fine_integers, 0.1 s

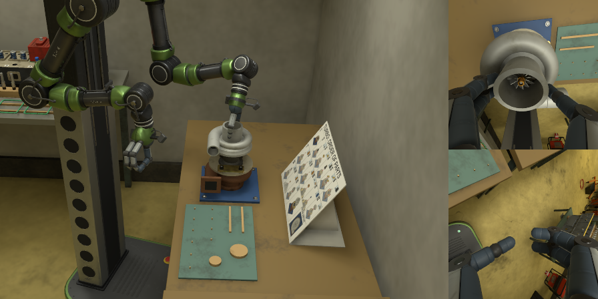R 225 -303 267, 3 -63 -78, -17 -77 62, 23, tips 0 -20 130, 12 20 131, -12 19 131. L 435 84 252, -12 0 -99, 9 -100 -1, 70, tips 0 42 144, 12 -46 146, -12 -45 147. Base. Camera 813 -1506 1184, -21 82 -53, 96 27 4
22539,-30340,26675,24534,-2006,1083,2276,0,-2036,12987,1151,1982,13104,-1152,1919,13052,43523,8390,25250,-31246,-1390,1824,7040,0,4187,14364,1151,-4637,14624,-1152,-4488,14654,0,0,0

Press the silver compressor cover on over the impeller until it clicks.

22548,-30351,26710,24531,-2015,1105,2266,0,-2053,12920,1151,2029,13109,-1151,1928,13044,43353,8396,25126,-31281,-1381,1902,7429,0,4487,14464,1152,-4837,14624,-1151,-4788,14654,-2,1,2
